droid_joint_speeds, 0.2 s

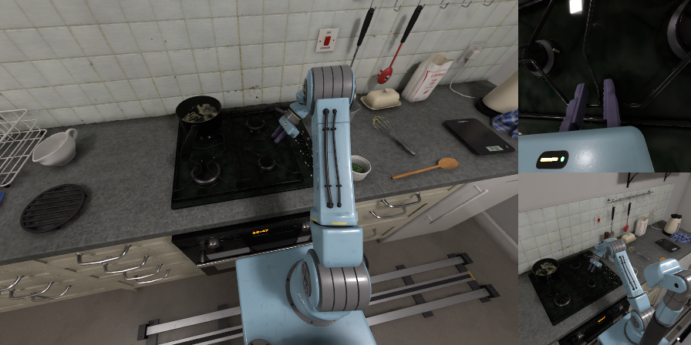R joints 9 50 -8 81 -107 -94 -102, 618 -13 33, -15 67 -73, 99 10 -11, 25. Torso joints 528. Base. Camera 14 171 596, 60 -11 -79, -19 -98 0

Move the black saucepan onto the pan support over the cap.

[0.12, -0.09, 0.03, -0.14, 0.03, -0.23, 0.21, 0.65, 0.000, 0.000, 0.000, 0.00]
